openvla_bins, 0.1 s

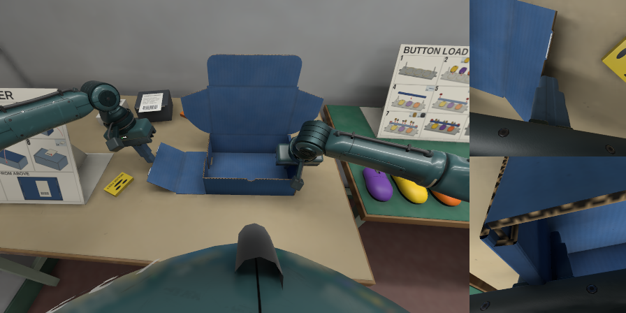R 166 25 633, 1 30 95, -100 -1 2, 9. L -249 4 608, 23 66 72, -97 14 19, 0. Base. Head 5 48. Camera 514, 0 -67 -74

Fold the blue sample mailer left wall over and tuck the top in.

128 128 128 128 128 128 0 134 126 127 128 136 119 1 128 128 128 128 128
